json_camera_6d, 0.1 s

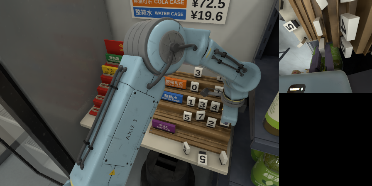R 317 90 670, 11 72 68, 40 -66 64, 11. Base. Camera 678, -11 -72 -69
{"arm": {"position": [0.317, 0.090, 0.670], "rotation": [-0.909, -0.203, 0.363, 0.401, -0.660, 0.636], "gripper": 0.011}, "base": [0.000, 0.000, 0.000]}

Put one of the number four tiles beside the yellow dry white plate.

{"arm": {"position": [0.301, 0.064, 0.655], "rotation": [-0.910, -0.203, 0.362, 0.400, -0.660, 0.636], "gripper": 0.007}, "base": [0.000, 0.000, 0.000]}
